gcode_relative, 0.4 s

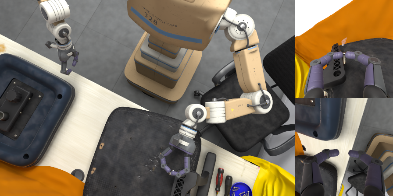R 454 -289 134, 37 9 -93, -92 -13 -37, 21, tips 0 -19 130, 0 19 131. L 648 287 283, 99 7 -12, 1 -91 -41, 4, tips 0 11 130, 0 -9 131. Camera 566 159 1087, -15 -8 -98, -46 89 0

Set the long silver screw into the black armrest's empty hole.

T2 G91 G1 X3.6 Y38.7 Z-15.5 A-5.1 B-0.6 C5.5 S0.1
